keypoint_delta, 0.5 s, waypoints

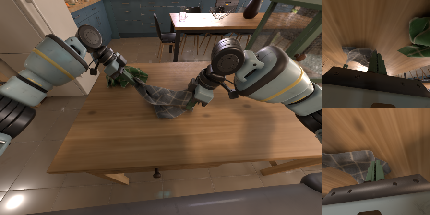R 114 327 285, -24 97 6, -27 -1 -96, 2. L -136 308 418, 54 84 3, -8 1 100, 2. Base. Head -5 50. Camera 1192, 0 77 64, 100 0 0

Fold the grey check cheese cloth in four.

R521423526485496498490496488 L514433479491505495490505504 B500500500 E500499
